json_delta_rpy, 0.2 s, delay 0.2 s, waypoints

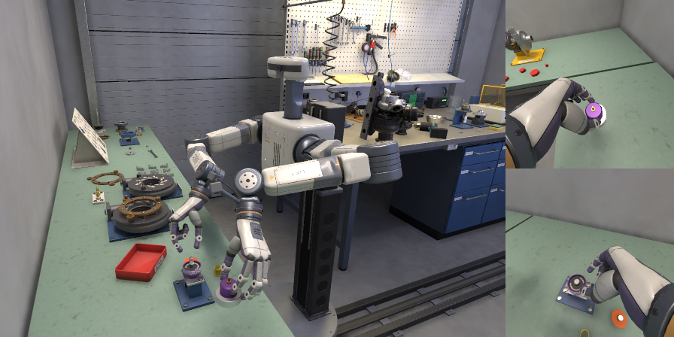R 561 301 961, 1 54 -84, 100 -3 0, 17, tips 15 24 124, 15 70 125, 6 43 74, -10 40 66, -21 39 60. L 533 552 1010, 48 4 -87, 13 -99 3, 41, tips 16 -22 125, 21 -68 126, 4 -88 125, -12 -89 122, -27 -88 109. Base. Camera 767 1129 1503, -41 -84 -35, -90 43 2

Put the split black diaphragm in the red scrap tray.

{"right": {"position": {"x": -0.1, "y": 18.7, "z": -27.9}, "grip": 0.09, "thumb": {"thumb_x": 0.6, "thumb_y": 7.1, "thumb_z": -0.5}, "index": {"index_x": 0.1, "index_y": -6.9, "index_z": -0.4}, "middle": {"middle_x": -0.1, "middle_y": 0.4, "middle_z": -0.3}, "ring": {"ring_x": 0.0, "ring_y": 0.0, "ring_z": -0.3}, "little": {"little_x": 0.5, "little_y": 0.0, "little_z": -0.5}}, "left": {"position": {"x": 0.0, "y": -0.2, "z": 0.4}, "rotation": {"roll": -0.2, "pitch": 0.1, "yaw": -0.3}, "grip": 0.29, "thumb": {"thumb_x": 2.1, "thumb_y": -15.6, "thumb_z": -3.3}, "index": {"index_x": -0.7, "index_y": 15.9, "index_z": -4.6}, "middle": {"middle_x": 0.0, "middle_y": -0.1, "middle_z": 0.0}, "ring": {"ring_x": 0.0, "ring_y": -0.2, "ring_z": 0.0}, "little": {"little_x": 0.1, "little_y": 0.0, "little_z": 0.0}}, "base": {"forward": 0.2, "left": 0.0, "turn_left": 0.0}}
